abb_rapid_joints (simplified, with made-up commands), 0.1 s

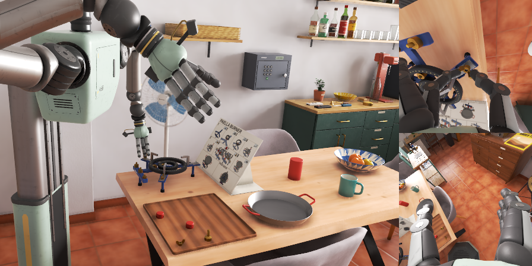R joints 52 103 -16 131 -66 4 -131, 496 -410 642, 79 9 -60, -4 -98 -19, 126, tips 0 -75 145, 23 74 147, 0 74 147, -23 74 147. L joints 5 102 -97 97 15 12 13, 120 616 103, 22 -12 -97, -20 97 -16, 17, tips 0 18 145, 23 -102 129, 0 -17 146, -23 -102 129. Torso joints 886. Base. Camera 538 -1171 789, -7 95 -29, 99 10 6
T_ROB_R: MoveAbsJ [52.4,103.3,-15.5,130.8,-66.2,3.9,-130.7], v10, fine, tool0;
T_ROB_R: g_MoveTo 126.1;
T_ROB_R: Set_thumb [0.0,-75.3,145.1];
T_ROB_R: Set_index [23.0,73.6,146.7];
T_ROB_R: Set_middle [0.0,73.6,146.7];
T_ROB_R: Set_ring [-23.0,73.6,146.7];
T_ROB_L: MoveAbsJ [5.0,101.9,-97.2,96.9,14.8,12.0,12.9], v10, fine, tool0;
T_ROB_L: g_MoveTo 16.7;
T_ROB_L: Set_thumb [0.0,17.9,145.0];
T_ROB_L: Set_index [23.0,-102.4,129.0];
T_ROB_L: Set_middle [0.0,-16.5,146.2];
T_ROB_L: Set_ring [-23.0,-102.3,129.2];
Set_torso [885.9];
Set_base [0.0,0.0,0.0];

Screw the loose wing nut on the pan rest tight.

T_ROB_L: MoveAbsJ [1.9,101.7,-95.0,96.7,15.8,12.0,-11.2], v150, fine, tool0;
T_ROB_L: g_MoveTo 15.3;
T_ROB_L: Set_thumb [0.0,17.7,144.2];
T_ROB_L: Set_index [23.0,-102.0,129.5];
T_ROB_L: Set_middle [0.0,-16.2,146.1];
T_ROB_L: Set_ring [-23.0,-102.3,129.1];
